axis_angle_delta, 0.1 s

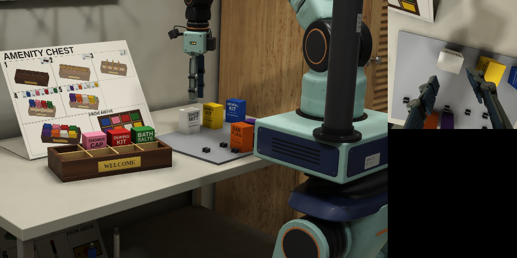R 608 -148 992, 0 0 -100, 53 -85 1, 56. Base. Camera -745 1118 1389, 71 -66 -26, -68 -74 2

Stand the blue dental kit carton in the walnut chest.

position: 0.6 -5.2 -0.1; rotation: -0.01 -0.06 -1.00 5.4
